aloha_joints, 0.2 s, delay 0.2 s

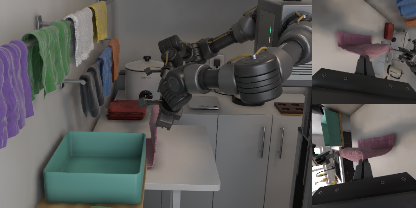R joints 53 28 -56 110 -63 -18 -40, 501 -13 164, 19 72 -67, 20 -69 -69, 3. L joints 75 60 -91 113 -38 8 -47, 501 216 166, 19 -70 -69, -20 -71 67, 3. Torso joints 842. Base. Camera 497 1540 645, 2 -95 -30, -100 -2 1
[1.306, 1.056, -1.580, 1.966, -0.656, 0.138, -0.826, 0.03, 0.920, 0.496, -0.975, 1.924, -1.103, -0.318, -0.693, 0.03, 0.842, 0.000, 0.000, 0.000]

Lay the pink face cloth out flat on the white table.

[1.237, 1.072, -1.610, 2.035, -0.664, 0.070, -0.790, 0.04, 0.868, 0.490, -1.027, 1.990, -1.143, -0.379, -0.580, 0.05, 0.842, 0.000, 0.000, 0.000]
